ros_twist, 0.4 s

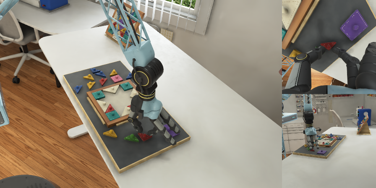R 621 -218 72, 5 -5 -100, 64 -76 7, 20, tips 0 -23 176, 30 121 160, 0 20 178, -30 121 160. Base. Camera 229 -751 822, 42 63 -65, 87 -49 8

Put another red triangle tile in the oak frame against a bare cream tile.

twist: {linear: {x: 0.003, y: -0.002, z: -0.035}, angular: {x: 0.00, y: 0.00, z: 0.00}}
gripper: {position: 0.020}
thumb: {thumb_x: 0.000, thumb_y: 0.000, thumb_z: 0.000}
index: {index_x: 0.000, index_y: 0.000, index_z: 0.000}
middle: {middle_x: 0.000, middle_y: 0.000, middle_z: 0.000}
ring: {ring_x: 0.000, ring_y: -0.003, ring_z: 0.003}
cmd_vel: {linear: {x: 0.000, y: 0.000}, angular: {z: 0.000}}
